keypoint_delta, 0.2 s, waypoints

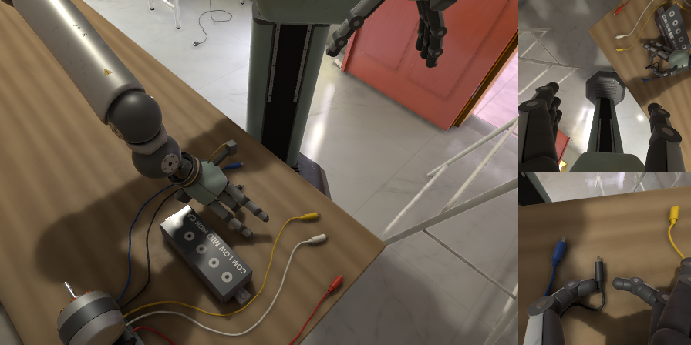R -14 627 432, 52 82 26, 57 -10 -81, 21, tips 0 -20 129, 23 103 129, 0 18 131, -23 103 129. L 212 288 484, 0 100 0, -100 0 -7, 126, tips 0 76 145, 23 -74 147, 0 -74 147, -23 -74 147. Base. Camera 634, 6 78 62, 100 -7 0

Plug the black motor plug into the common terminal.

R500502500502500496497501504t500500500i500500500m500500501r500500500 L500500501500500499500500499 B500500500
